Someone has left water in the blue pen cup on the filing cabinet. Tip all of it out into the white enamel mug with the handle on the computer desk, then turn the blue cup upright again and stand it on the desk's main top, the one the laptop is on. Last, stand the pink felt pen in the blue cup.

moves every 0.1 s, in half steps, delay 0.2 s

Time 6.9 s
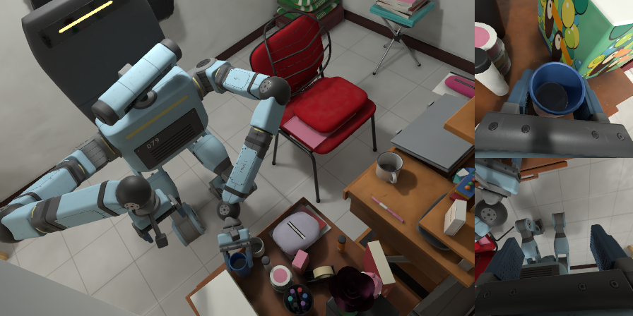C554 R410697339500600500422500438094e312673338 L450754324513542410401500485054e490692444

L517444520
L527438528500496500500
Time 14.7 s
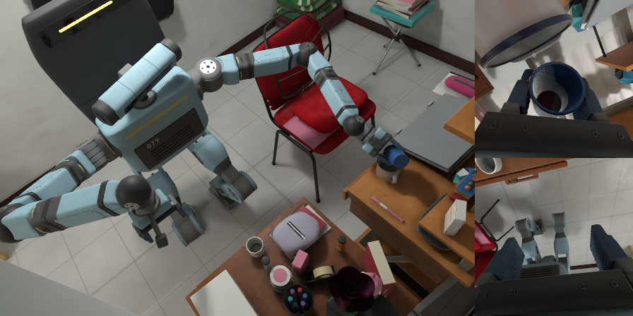C554 R410697339500600500422500438094e312673337 L588765417570534438567440543054e524739540

L503494493518504495500
L502490486534508489500
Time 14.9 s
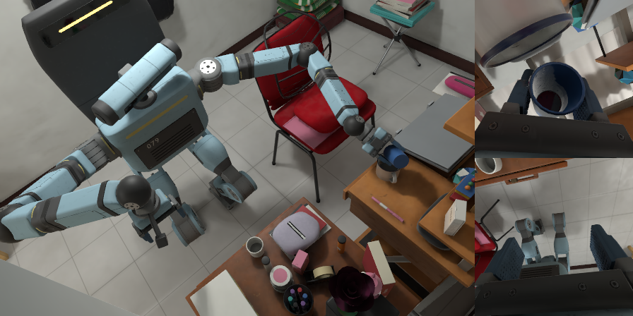C554 R410697339500600500422500438094e312673337 L588765417570534438567440543054e524739540

L503484481546514482500
L506482477560516478500
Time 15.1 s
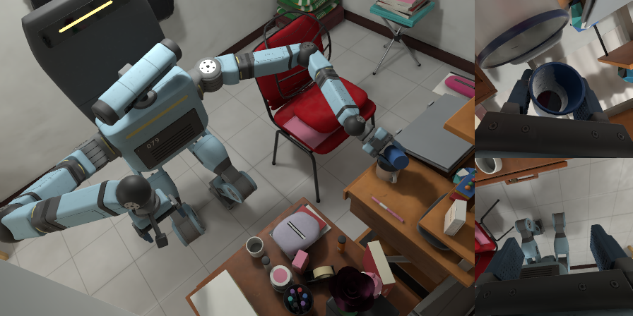C554 R410697339500600500422500438094e312673337 L589765417570537439567436538054e524738539

L507480475568518475500
L508480470569520473500e509458440
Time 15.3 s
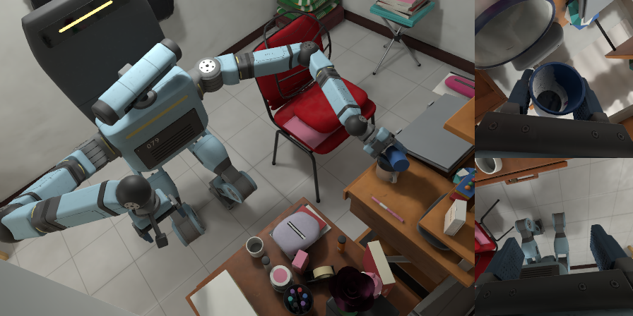C554 R410697339500600500422500438094e312673337 L589763414570542442563426522054e525735536

L510486466572520474500e508458428
Re500500500 L512494455572518474500e504466412
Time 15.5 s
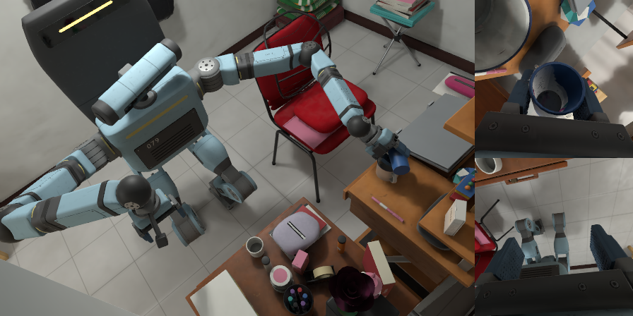C554 R410697339500600500422500438094e313673337 L590761412571550450556417497054e526731530

L514504444571518472500e497472402
L518512436571520472500
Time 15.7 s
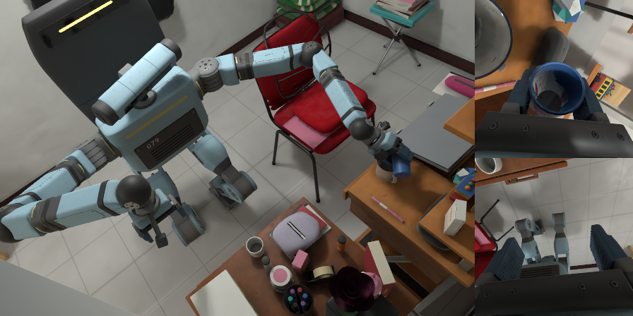C554 R410697339500600500422500438094e312673337 L591760408572555458547417470054e527726522

L519516433571520472500
L517524437568518475500
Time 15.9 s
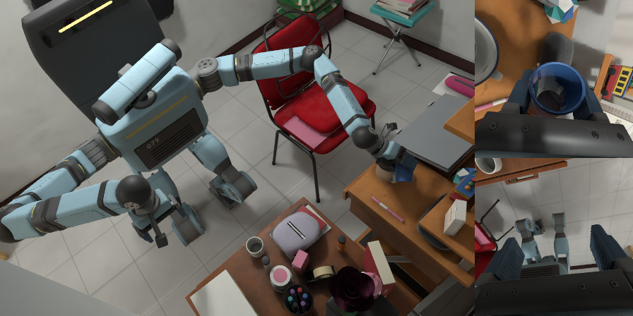C554 R410697339500600500422500438094e313673338 L593760402575558469536424445054e527723511

L512532448563518475500
L509544464559516476500
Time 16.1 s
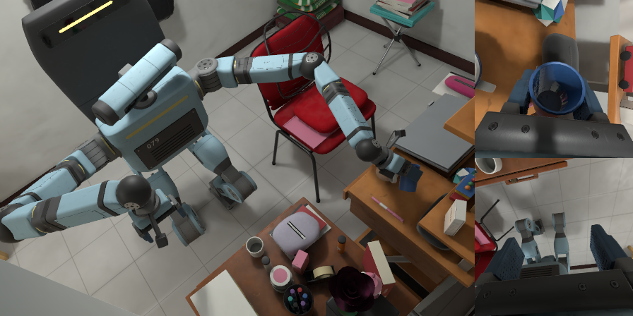C554 R410697339500600500422500438094e313673338 L595762395579557478523439424054e525721498

L506554481556514478500
L504560492548514481500e483520455
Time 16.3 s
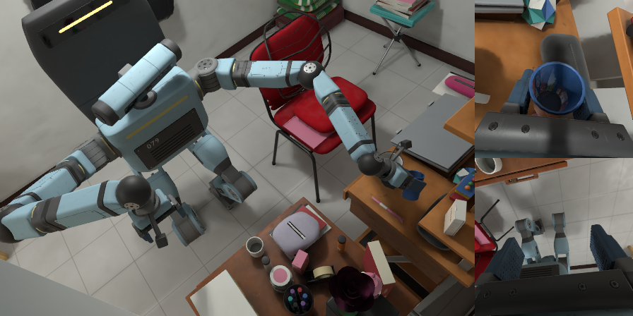C554 R410697339500600500422500438094e313673338 L596765389583554487513458410054e522722487

L502562499538512485500e486520463
L498554501525508490500
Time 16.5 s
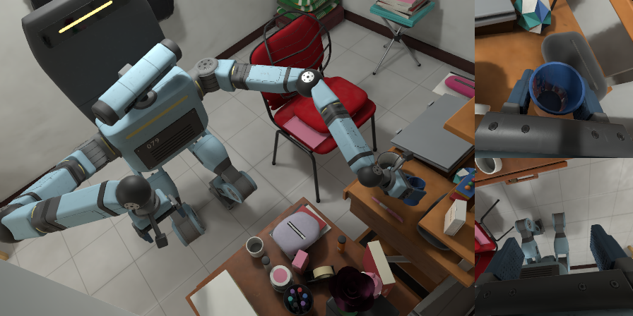C554 R410697339500600500422500438094e313673338 L597770386587549493505478403054e520724479

L498544501515504494500
L501532502508502497500
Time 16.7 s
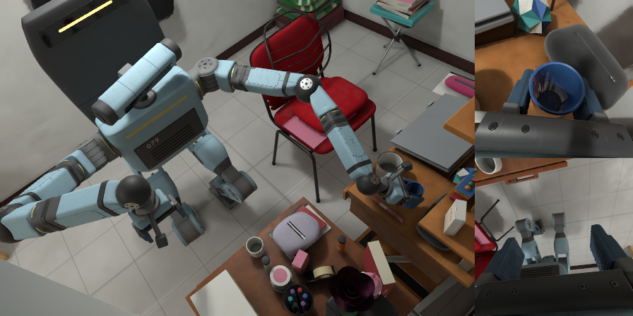C554 R410697339500600500422500438094e312672337 L598777386589545496500493400054e518726475

L500522500
L497512500
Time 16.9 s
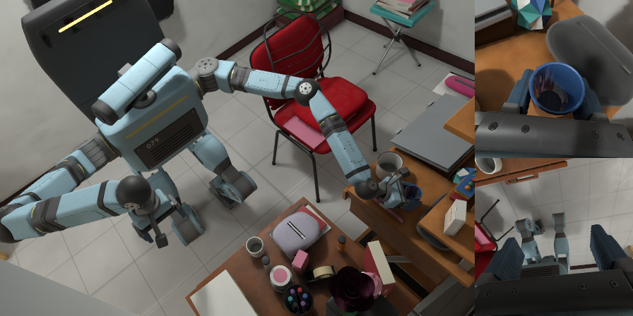C554 R410697339500600500422500438094e312672337 L597782386590543498498499400054e518729473

L499506498
L500502500
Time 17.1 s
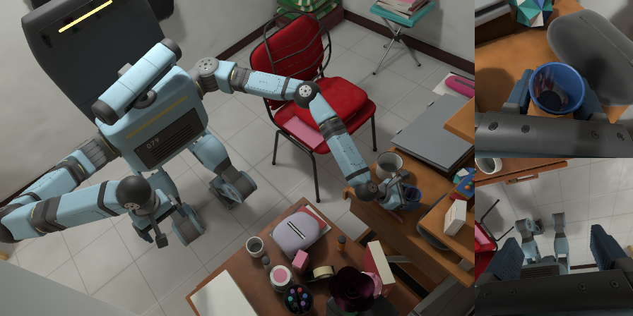C554 R410697339500600500422500438094e312672337 L598785386591542498497500400054e517730473

hold
hold
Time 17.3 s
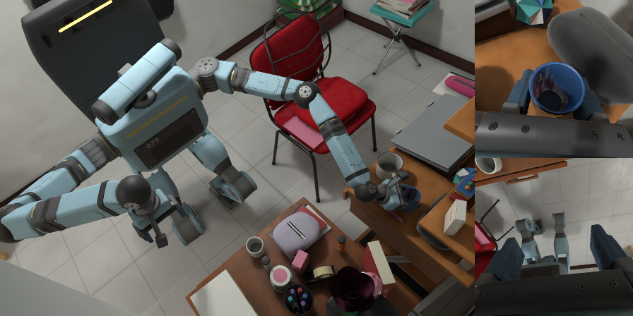C554 R410697339500600500422500438094e312672337 L598785386591542498497500400054e517731472

L500502500501500502516
hold
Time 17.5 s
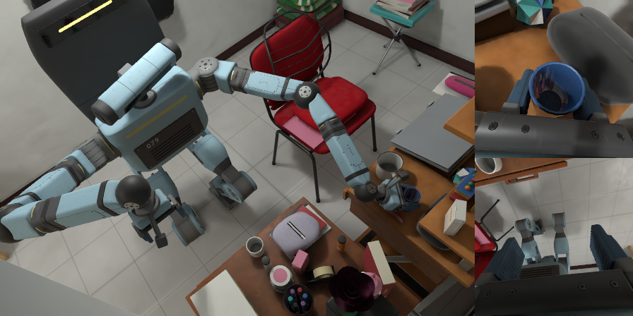C554 R410697339500600500422500438094e312672337 L597785386591542498497500400054e517731473

hold
hold
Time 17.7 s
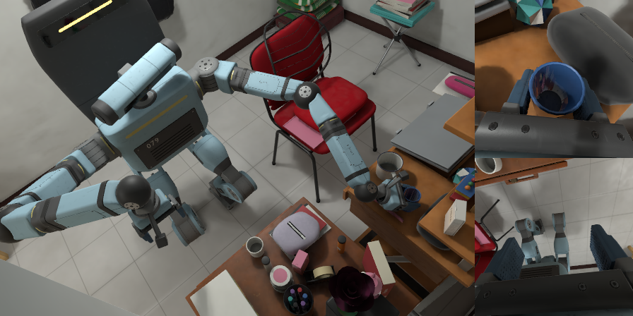C554 R410697339500600500422500438094e312672337 L597785386591542498497501400054e517731473

hold
L494496499
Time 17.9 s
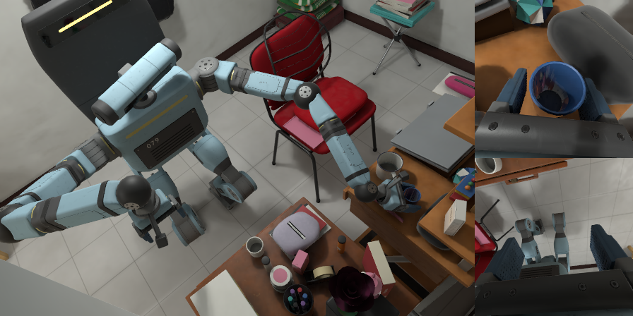C554 R410697339500600500422500438094e312672337 L597786386590543498497501400070e517731473

L486494500
L474490501
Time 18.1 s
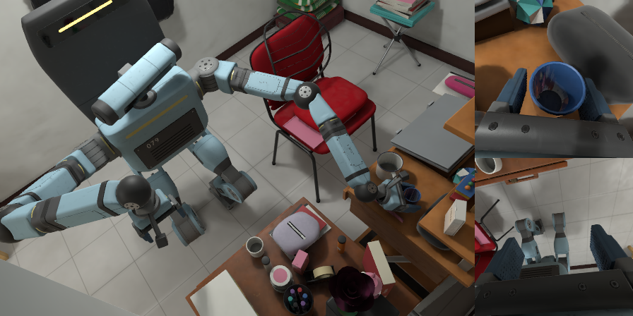C554 R410697339500600500422500438094e312672337 L597786386590543498497501400070e517731473

L462484502
L453478503494498502500
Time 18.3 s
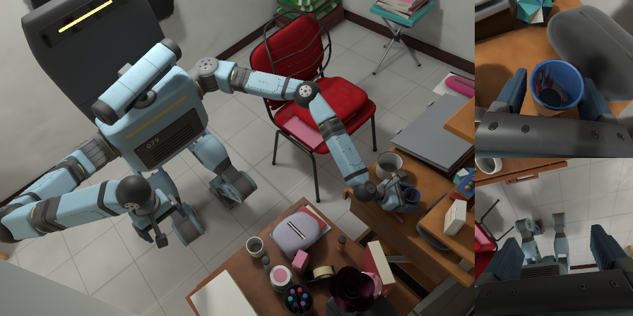C554 R410697339500600500422500438094e312672337 L596785386590543498497501400070e517730473

L450474501489494505500
L455472502478486513500
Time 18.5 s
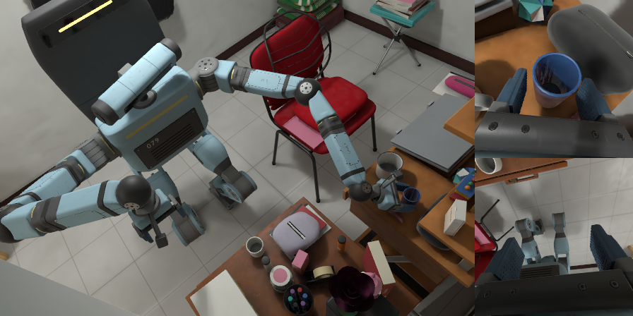C554 R410697339500600500422500438094e312672337 L592783386590543498497501400070e518728475

L468472503463480521500e509484523
R500500500 L483472504448470527500e508490526
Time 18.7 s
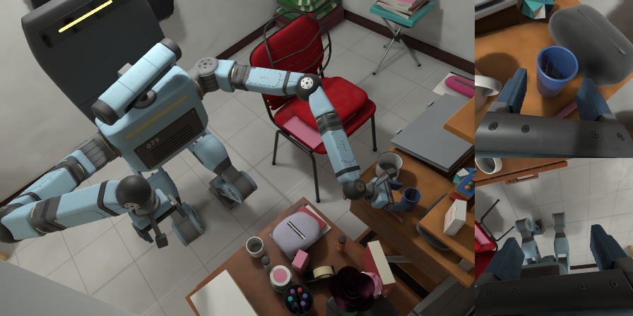C554 R410697339500600500422500438094e312672337 L586780386590544498499496400070e520725478

L493476507438462534497e510500525
L495484506438458536500
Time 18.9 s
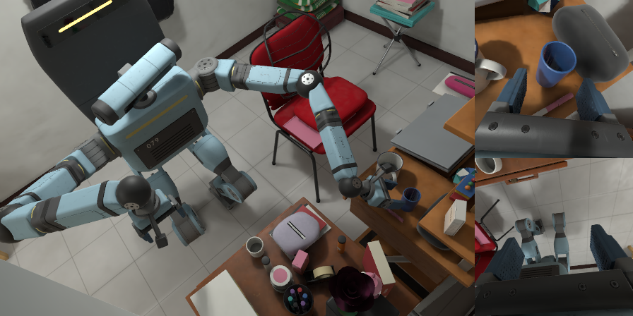C554 R410697339500600500422500438094e312672337 L582777387586550498507483402070e521724481

L493488505440454537500
L491496504444450539494
